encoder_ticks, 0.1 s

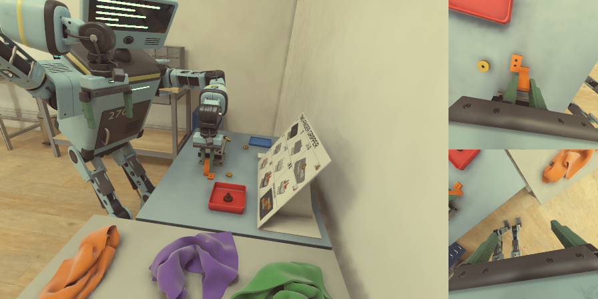R joints 11 135 34 115 133 -81 42, 407 -288 293, 0 0 -100, 0 -100 0, 110. L joints 123 10 -104 79 97 -78 0, 542 16 54, 0 0 -100, -92 -38 0, 21. Torso joints 389. Base. Camera 988 -684 531, -42 79 -45, 87 50 7
2174,3582,2440,3353,3558,1126,2523,110,3450,2167,866,2951,3156,1161,2050,21,389,0,0,2048

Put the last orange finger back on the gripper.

2175,3582,2439,3354,3557,1127,2524,110,3471,2167,861,2954,3176,1157,2049,10,389,0,0,2048
